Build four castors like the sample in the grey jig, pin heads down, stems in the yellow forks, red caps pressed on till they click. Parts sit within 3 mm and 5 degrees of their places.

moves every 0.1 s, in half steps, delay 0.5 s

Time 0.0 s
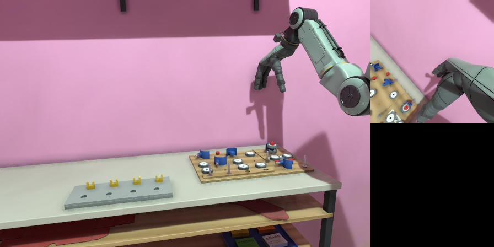C514 R585530498500600500460500591115t519487648i527625649m505626650r484626645e617529409

hold
B500500502
B500500506
B500500512
B500500518
B500500523
R498500499 B500500529
B500500534
R498500499 B500500539
B500500543
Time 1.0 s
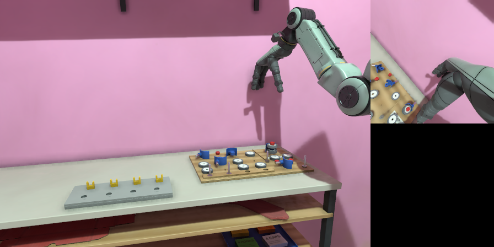C514 R581530497500600500457500590115t519487648i527625649m505626650r484626645e615529409

B500500548
R499500498 B500500552
B500500556
B500500559
B500500561
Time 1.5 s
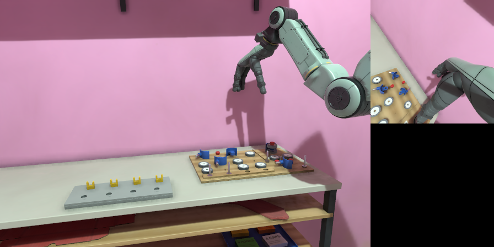C514 R560530488500600500446500584115t519487648i527625649m505626650r484626645e606529405

B500500564
R500498500 B500500565
B500500567
B500500568
B500500569
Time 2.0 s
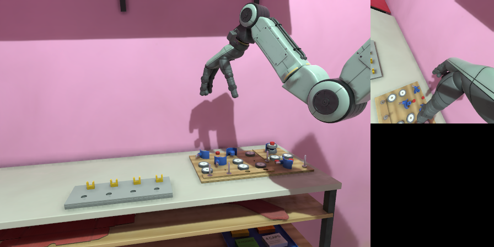C514 R524531464500600500428500569115t519487648i527625649m505626650r484626645e588529394

B500500568
B500500568
R500500500 B500500567
B500500565
B500500563
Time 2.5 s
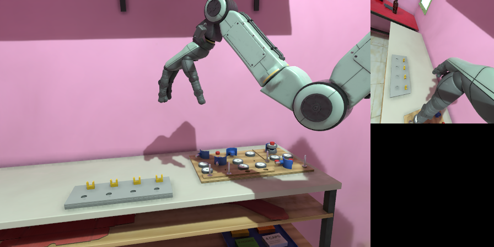C514 R493530430500600500412500548115t519487648i527625649m505626650r484626645e572529379

B500500561
B500500558
B500500554
B500500550
B500500546
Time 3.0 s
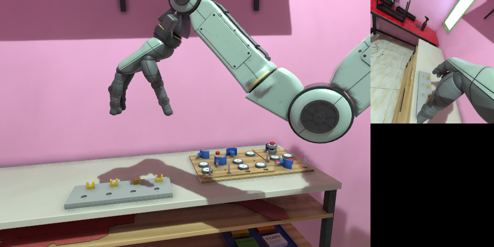C514 R472530390500600500403500525115t519487648i527625649m505626650r484626645e561529360

R501500502 B500500542
B500500537
B500500532
B500500526
B500500521
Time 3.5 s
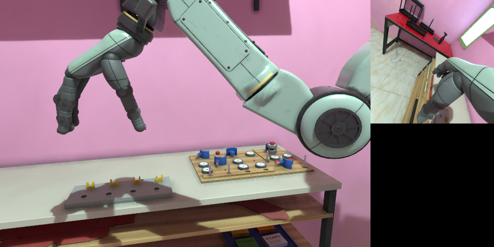C514 R463530357500600500400500506115t519487648i527625649m505626650r484626645e557529346

B500500516
R499500502 B500500510
hold
B506500501
B517500500
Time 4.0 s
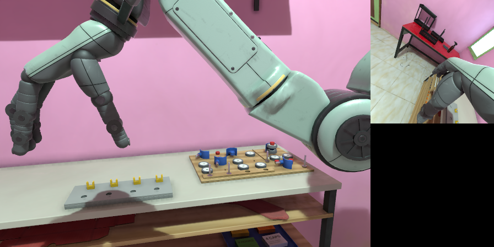C514 R461530334500600500400500493115t519487648i527625649m505626650r484626645e555529334

B529500499
R492506500 B539500499
B548500500
B553500500
B554500500
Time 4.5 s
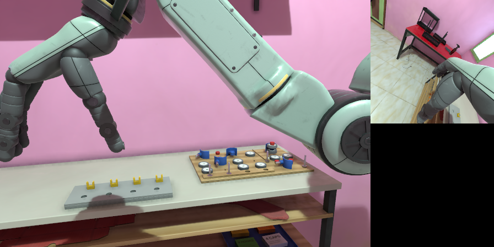C514 R459530330499600500400499491115t519487648i527625649m505626650r484626645e552529332

B551500500
B546500500
B539500499
B529500499
B517500500
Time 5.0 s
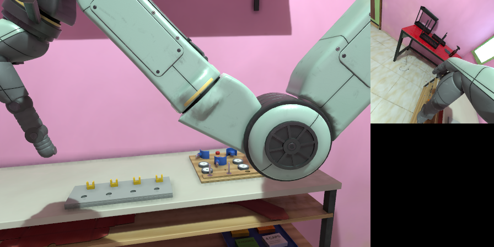C514 R435530329500600500400500491115t519487648i527625649m505626650r484626645e532529330

hold
hold
hold
hold
hold
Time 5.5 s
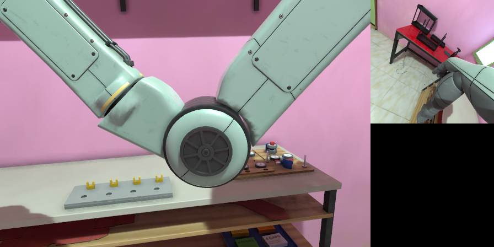C514 R413531327500600500400501491115t519487648i527625649m505626650r484626645e509529328

hold
hold
hold
hold
hold
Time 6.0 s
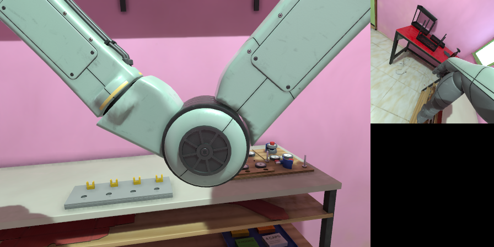C514 R413530327500600500400500491115t519487648i527625649m505626650r484626645e507529328

hold
Ri498500500m500485500r500494501
Ri495500500m500453488r500468498
Ri494500499m502434460r501430472
Ri494500499m503447443r503432442
